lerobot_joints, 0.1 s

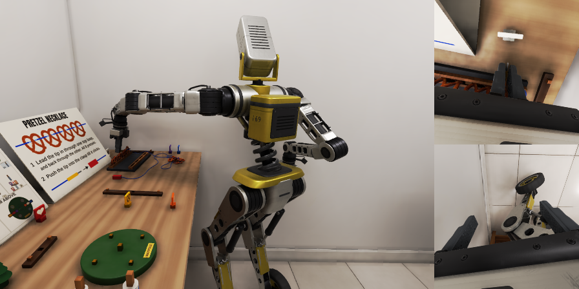R joints -57 0 19 135 15 -79 94, 80 -302 661, 0 -2 -100, -96 30 0, 110. L joints 85 47 -102 50 90 -71 -121, 565 457 822, 9 12 -99, 82 -58 0, 7. Torso joints 366. Base. Camera -709 678 1208, 80 -53 -27, -54 -84 4
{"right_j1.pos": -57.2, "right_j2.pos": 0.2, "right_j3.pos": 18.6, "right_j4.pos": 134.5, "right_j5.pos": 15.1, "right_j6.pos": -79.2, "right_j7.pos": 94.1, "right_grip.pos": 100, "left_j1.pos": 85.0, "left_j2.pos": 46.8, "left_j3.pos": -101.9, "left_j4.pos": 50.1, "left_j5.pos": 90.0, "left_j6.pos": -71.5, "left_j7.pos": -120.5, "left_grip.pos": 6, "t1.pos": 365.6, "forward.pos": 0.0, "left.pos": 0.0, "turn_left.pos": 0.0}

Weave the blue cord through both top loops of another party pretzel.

{"right_j1.pos": -57.3, "right_j2.pos": 0.2, "right_j3.pos": 18.7, "right_j4.pos": 134.5, "right_j5.pos": 15.1, "right_j6.pos": -79.1, "right_j7.pos": 94.1, "right_grip.pos": 100, "left_j1.pos": 88.2, "left_j2.pos": 47.3, "left_j3.pos": -100.1, "left_j4.pos": 50.0, "left_j5.pos": 91.0, "left_j6.pos": -76.5, "left_j7.pos": -121.9, "left_grip.pos": 0, "t1.pos": 365.7, "forward.pos": 0.1, "left.pos": -0.1, "turn_left.pos": 0.0}
